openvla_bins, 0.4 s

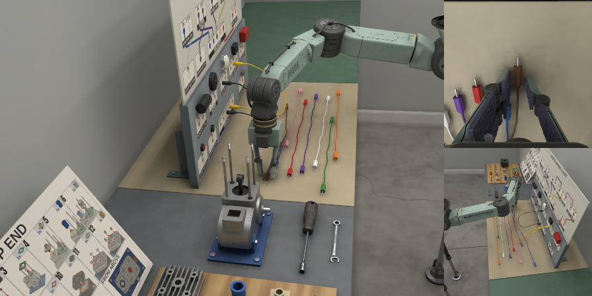R 126 61 1413, 8 85 52, -97 -6 25, 23. Base. Camera 812, -8 -85 -52

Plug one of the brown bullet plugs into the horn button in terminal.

128 129 129 128 128 128 0 128 128 128
